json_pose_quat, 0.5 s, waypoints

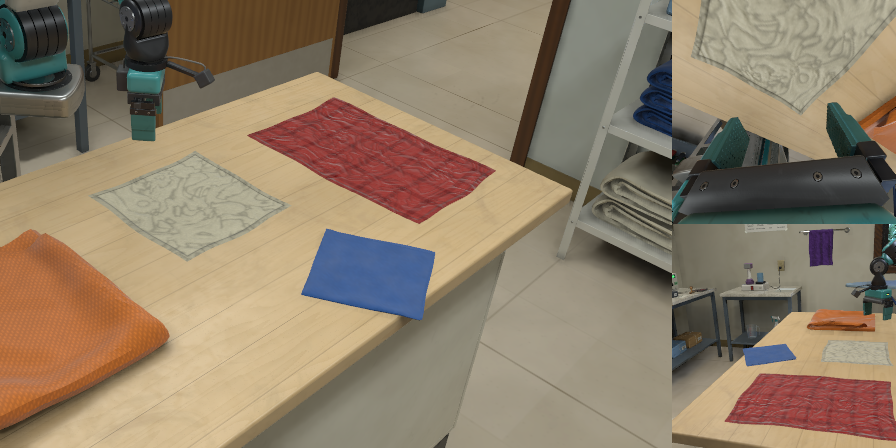R 478 -368 149, 0 0 -100, 0 -100 0, 94. Camera 630 -1671 823, 13 82 -55, 99 -8 12
{"arm": {"position": [0.478, -0.368, 0.149], "rotation": [0.000, 1.000, 0.000, 0.000], "gripper": 0.094}}

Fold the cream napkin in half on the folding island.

{"arm": {"position": [0.490, -0.368, 0.146], "rotation": [0.000, 0.998, -0.056, 0.000], "gripper": 0.054}}
